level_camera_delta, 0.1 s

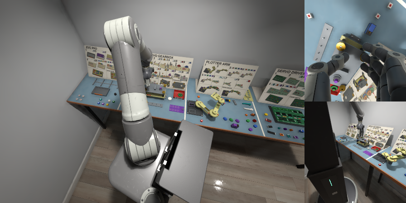R -50 740 692, -1 100 4, -26 -4 97, 30, tips 0 -28 176, 30 26 178, 0 26 178, -30 26 178. Base. Head -64 56. Camera 873, 0 83 56, 100 0 0

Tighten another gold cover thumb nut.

R501499506500448500501t500500500i500500500m500500500r500500500 B500500500
